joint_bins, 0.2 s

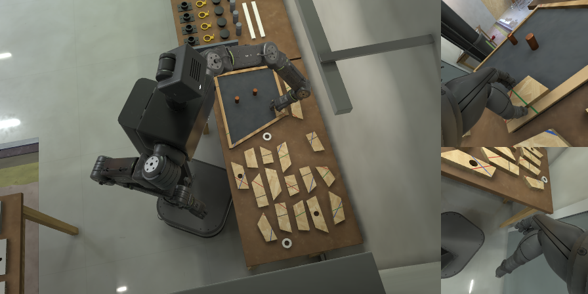R joints -60 4 -2 136 -1 -58 5, 130 -197 92, -32 0 -95, 95 0 -32, 81, tips 13 -10 103, 18 89 104, 3 90 105, -11 90 102, -24 88 86. L joints 49 50 -98 50 110 -75 -159, 344 432 29, 2 5 -100, 87 49 4, 43, tips 14 -11 105, 20 -67 105, 5 -67 105, -9 -36 47, -18 -35 43. Torso joints 929. Base. Camera 391 -473 1645, -15 35 -93, 94 33 -3

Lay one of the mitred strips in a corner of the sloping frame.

128 128 128 128 128 128 128 255 128 128 128 128 128 128 128 128 128 128 128 128 128 128 128 128 127 128 127 128 128 128 89 126 142 134 129 120 131 129 121 130 128 128 128 128 128 128 128 128 128 128
